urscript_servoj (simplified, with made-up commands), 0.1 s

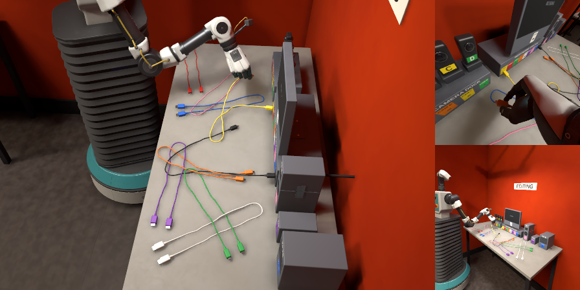R joints 16 18 101 -10 -95 91, 494 -404 103, 36 16 -92, 7 -99 -15, 4, tips 16 33 124, 16 58 125, 7 45 63, -10 43 56, -22 42 51. Torso joints 366. Base. Camera 16 -1612 1089, 19 65 -73, 96 -28 0
servoj([0.2851, 0.3171, 1.7705, -0.1697, -1.6607, 1.5831])
rq_move(245)
set_thumb([0.016, 0.033, 0.124])
set_index([0.016, 0.058, 0.125])
set_middle([0.007, 0.045, 0.063])
set_ring([-0.010, 0.043, 0.056])
set_little([-0.022, 0.042, 0.051])
set_torso([0.366])
set_base([0.000, 0.000, 0.0000])

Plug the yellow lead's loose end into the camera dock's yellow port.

servoj([0.3244, 0.1832, 1.6298, -0.4325, -1.5900, 1.7972])
rq_move(255)
set_thumb([0.017, 0.044, 0.121])
set_index([0.018, 0.047, 0.121])
set_little([-0.021, 0.041, 0.051])
set_base([0.000, 0.000, 0.0001])
